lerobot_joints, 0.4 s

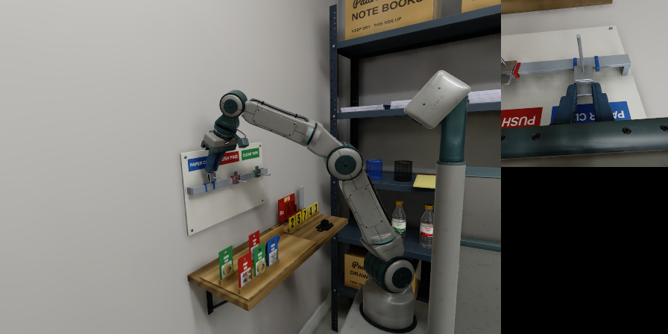R joints -46 18 -21 49 -9 88 30, 550 245 338, 51 -4 -86, 7 100 0, 19. Torso joints 259. Camera -53 885 470, 57 -81 -15, -82 -57 -5
{"j1.pos": -46.3, "j2.pos": 18.0, "j3.pos": -20.9, "j4.pos": 48.8, "j5.pos": -9.2, "j6.pos": 88.1, "j7.pos": 29.9, "grip.pos": 17, "t1.pos": 258.6}

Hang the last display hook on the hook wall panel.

{"j1.pos": -45.2, "j2.pos": 20.0, "j3.pos": -21.0, "j4.pos": 45.7, "j5.pos": -8.1, "j6.pos": 89.0, "j7.pos": 29.2, "grip.pos": 13, "t1.pos": 259.2}
